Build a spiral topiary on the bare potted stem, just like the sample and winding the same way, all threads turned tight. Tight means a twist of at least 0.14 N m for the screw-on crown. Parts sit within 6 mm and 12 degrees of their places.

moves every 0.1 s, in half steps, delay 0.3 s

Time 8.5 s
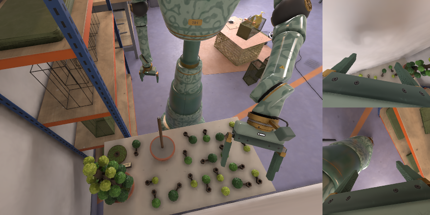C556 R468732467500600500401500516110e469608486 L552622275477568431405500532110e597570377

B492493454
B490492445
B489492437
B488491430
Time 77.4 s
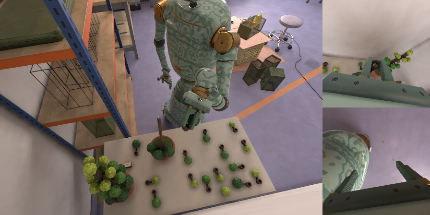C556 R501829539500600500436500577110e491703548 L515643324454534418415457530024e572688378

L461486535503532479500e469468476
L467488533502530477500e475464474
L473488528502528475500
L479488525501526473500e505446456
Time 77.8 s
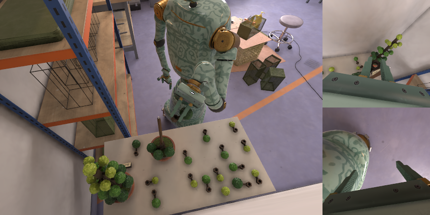C556 R501829539500600500436500577110e491703548 L505639332440542432420469551024e565682373

L482490523500524472500e535430445
L487494519501522470500e549418443
L493496514501522470500e548416452
L498498510501520470500e531428466
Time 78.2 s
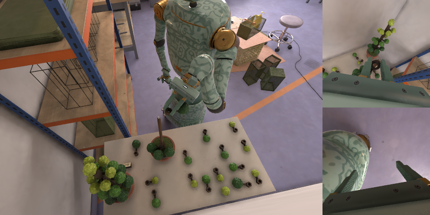C556 R501829539500600500436500577110e491703549 L500637338438555444427484566024e566670364

L500498506500512482500e513458484
hold
L500500500
hold
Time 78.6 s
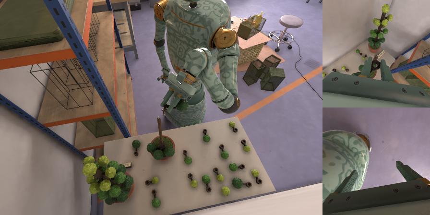C556 R501829539500600500436500577110e491703548 L498636340444568452435500576024e573656357

L497500500
L488500492
L477502482500498500500
L474504478
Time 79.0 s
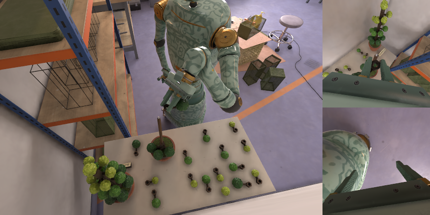C556 R501829539500600500436500577110e491703548 L498636340444568453435500576024e573656357

L476504481
L479502484
L480502485500498500500
L486508486e478512508
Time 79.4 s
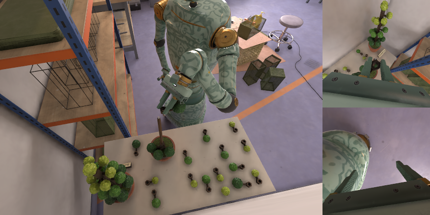C556 R501829539500600500436500577110e491703548 L494637336445568452435500576024e567658358

L491514492
L497520497
L500522500
L501522502
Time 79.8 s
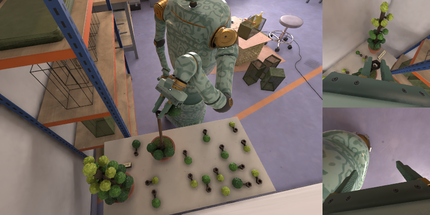C556 R501829539500600500436500577110e491703548 L490638334445568452434500575024e563659359

L501526502
L500536500
L500550500e511540519
L500572500e519554529
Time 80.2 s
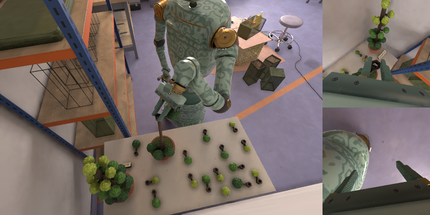C556 R501829539500600500436500577110e491703549 L489644333445568452434500575024e565664361

L500590500e530562535
L500600500e536560540
L500602500e539554540
L501602502e541548539
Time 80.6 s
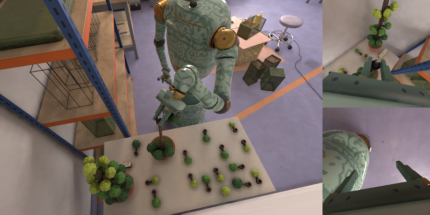C556 R501829539500600500436500577110e491703549 L489657333445568452434500575024e569675367

L503602500e541542536
L503602500e537536534
L501602502e534530534
L501600502e530526532
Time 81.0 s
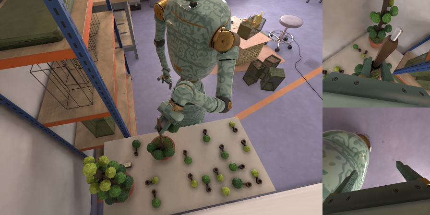C556 R501829539500600500436500577110e491703548 L489676333445568452434500575024e575683373

L503596500e524522529
L501574502e516516523
L501546502499500498500e509508514
L501526502e504504507
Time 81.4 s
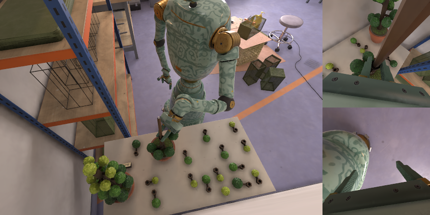C556 R501829539500600500436500577110e491703549 L489701333445568452434500575024e584691382

L501516502e501504504
hold
hold
hold
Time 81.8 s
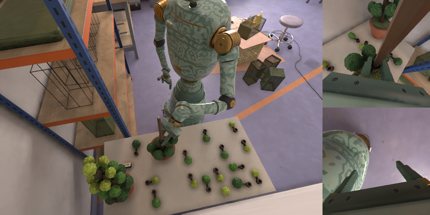C556 R501829539500600500436500577110e491703549 L489710333445568451434500575024e586693384

L502506499502500499511
hold
L500502500
hold
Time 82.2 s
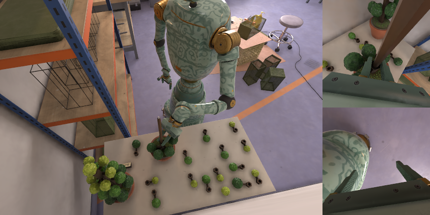C556 R501829539500600500436500577110e491703549 L489710333445568451434500575025e586693384

L508484509
L520462517
L524450535500498500500
L517448554500494500500
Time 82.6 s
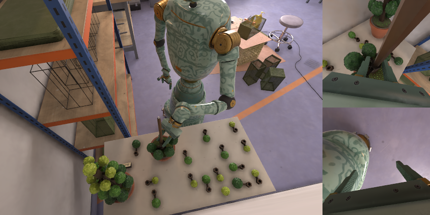C556 R501829539500600500436500577110e491703549 L490710334445568452434500575035e586693384

L488470557500490500500e465522527
L445504546500484500500e424532537
L414522528498478501500e397524537
L400526508498478501500e390510527
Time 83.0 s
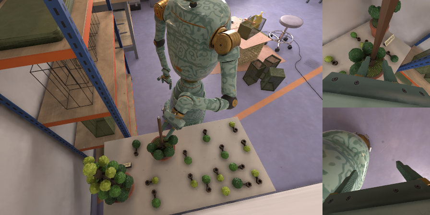C556 R501829539500600500436500577110e491703549 L493701344447568450431500573035e586695387

L400526493501478502500
L402528486503478500500
L407532479502478499500
L414538473502480499500
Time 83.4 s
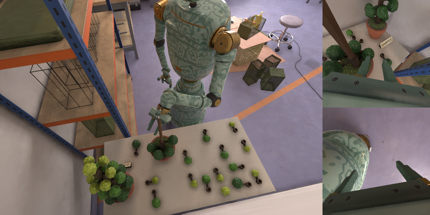C556 R501829539500600500436500577110e490703549 L473707346455568442421500561035e563697393

L433542473500484500500
L454542476500492500500
L477532482500496500500
L492514491
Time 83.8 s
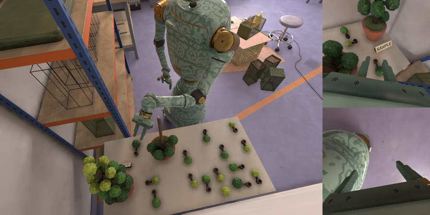C556 R501829539500600500436500577110e491703549 L454715341465569436412500548035e543690394

hold
hold
hold
R501504502 L502506499
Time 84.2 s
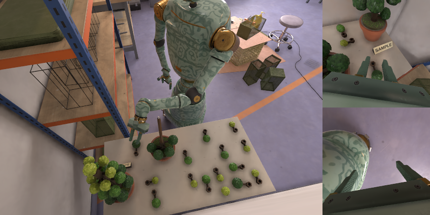C556 R501829539500600500436500577110e491703549 L451719339466569436412501547035e540687393

R501516502e498516494 L500520500e502518496
R504532502e493532495 L501536502e504540492
R501546502e498546491 L500550500502500499500e504552489
R501554502502500499500e509550482 L499556498e503552487
R501550502e507548484 L502550499e504552489
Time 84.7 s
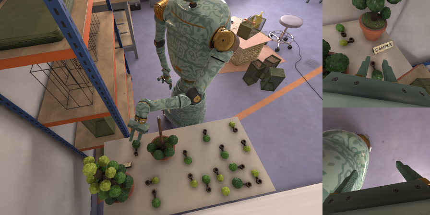C556 R502831539500600500436500577110e491707547 L451722339466569436412500547035e540691393

R501542502e499542493 L502540499e504550492
R497540500e497540497 L500536500e502548490
R499536498e493538504 L500532500e503548487
R499524498498500501500e480530517 L500518500498500501500e503546487
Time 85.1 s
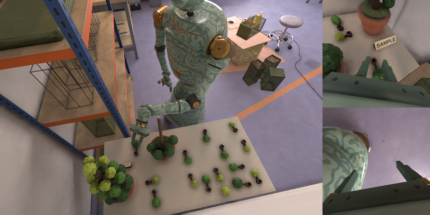C556 R502842540501600500436500577110e491717544 L451734339467570436412501547035e540702390

R496510498e484514516
Re495504504 L500496500
hold
R502500499
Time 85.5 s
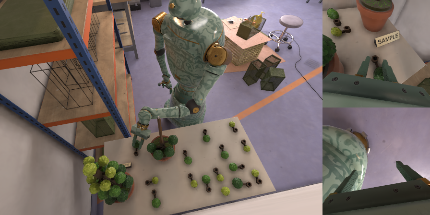C556 R502848539500600500436500577110e489723546 L451739339466569436412500547035e541710388

hold
L497508497
L490522482
L484538469498500501500
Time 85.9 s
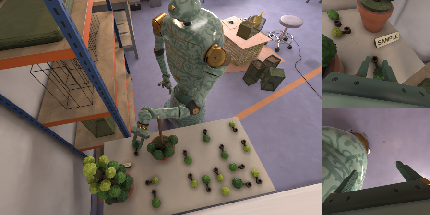C556 R501849539500600500436500577110e489723546 L451739339466569436412500547035e541710388

L484546469
L488546476
L493536488
L499524496
